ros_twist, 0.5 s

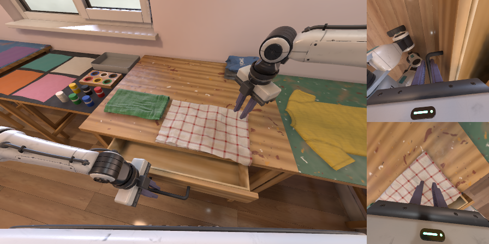R 513 -219 924, 12 -3 -99, -89 -44 -10, 28. L 262 112 734, -2 -30 -95, 98 -20 4, 17. Base. Camera 147 1 1305, 63 1 -77, 1 -100 0

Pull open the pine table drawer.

right_twist: {linear: {x: 0.021, y: 0.004, z: -0.001}, angular: {x: -0.05, y: -0.01, z: 0.32}}
right_gripper: {position: 0.028}
left_twist: {linear: {x: -0.040, y: 0.008, z: 0.001}, angular: {x: -0.10, y: 0.06, z: -0.01}}
left_gripper: {position: 0.015}
cmd_vel: {linear: {x: 0.000, y: 0.000}, angular: {z: 0.000}}
